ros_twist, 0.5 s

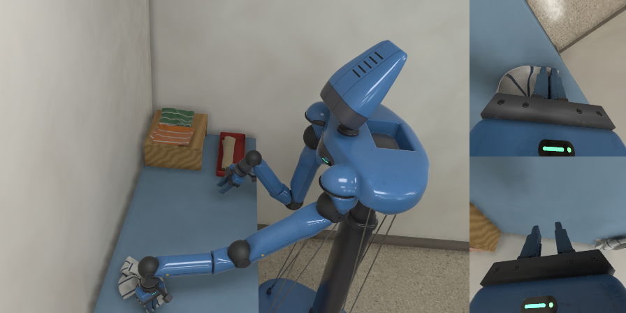R 464 -199 976, 57 0 -82, -28 94 -20, 30. L 688 366 854, 0 0 -100, 72 69 0, 8. Base. Camera 472 1289 2245, -3 -81 -59, -100 -3 9

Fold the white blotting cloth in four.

right_twist: {linear: {x: 0.000, y: 0.000, z: 0.000}, angular: {x: 0.00, y: 0.00, z: 0.00}}
right_gripper: {position: 0.030}
left_twist: {linear: {x: 0.000, y: 0.000, z: 0.000}, angular: {x: -0.01, y: -0.01, z: 0.00}}
left_gripper: {position: 0.007}
cmd_vel: {linear: {x: 0.000, y: 0.000}, angular: {z: 0.000}}
